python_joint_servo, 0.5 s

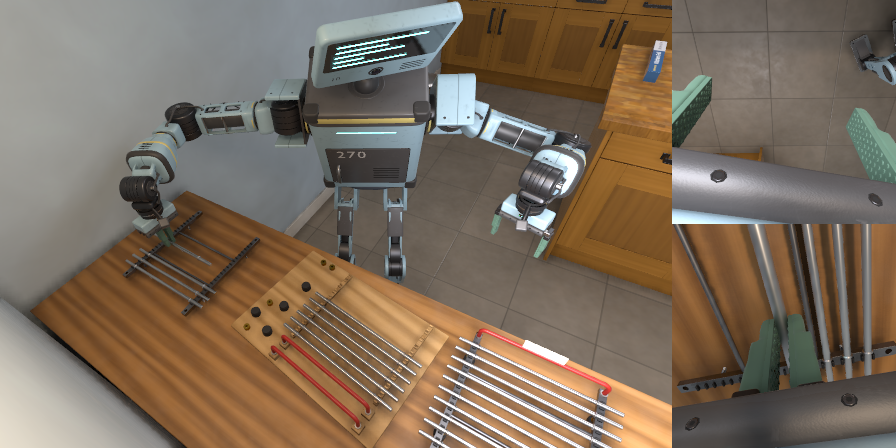R joints 117 91 -96 94 -91 87 -60, 389 -601 932, 0 0 -100, 89 -45 0, 9. L joints 65 71 -28 119 85 -110 -1, 399 402 980, 0 0 -100, -64 -76 1, 110. Torso joints 427. Base. Camera 1102 53 1754, -69 -12 -71, -10 99 -8
right.servo_j([2.034, 1.590, -1.669, 1.640, -1.580, 1.510, -1.053])
right.gripper.move(0.009)
left.servo_j([1.139, 1.245, -0.481, 2.085, 1.482, -1.915, -0.015])
left.gripper.move(0.110)
torso.move(0.427)
base.move(0.000, 0.000, 0.000)

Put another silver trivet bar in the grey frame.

right.servo_j([1.874, 1.497, -1.749, 1.576, -1.587, 1.268, -1.021])
right.gripper.move(0.000)
